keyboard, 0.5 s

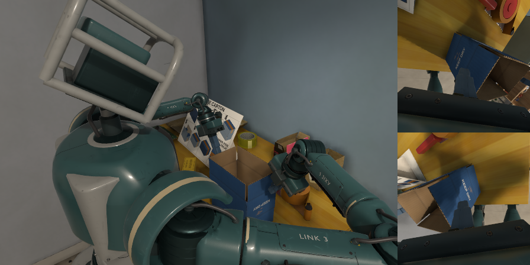R 189 547 635, -27 88 40, 37 48 -80, 0. L 34 548 875, 26 88 -40, 61 -48 -64, 0. Base. Camera 756, -3 46 88, 100 7 0

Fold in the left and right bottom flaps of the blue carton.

R> a5 r10 w3 i1 q6 l8 L> d1 r10 s6 i7 e6 l3
